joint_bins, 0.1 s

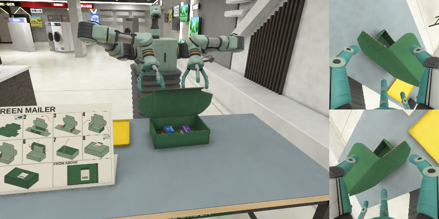R joints 116 34 -102 127 -133 91 60, 495 -105 259, 54 7 -84, -83 -14 -54, 124, tips 0 -70 147, 61 35 147, -60 35 147. L joints 103 38 -88 126 -139 101 43, 506 112 259, 53 -12 -84, 81 -22 54, 124, tips 0 70 147, 61 -35 147, -60 -35 147. Torso joints 325. Base. Camera 1471 -312 553, -89 24 -39, 25 97 2

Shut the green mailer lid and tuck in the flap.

123 130 129 126 125 123 130 222 128 128 128 128 128 128 128 128 128 124 128 128 126 126 124 130 223 128 128 128 128 128 128 128 128 128 128 128 128 128
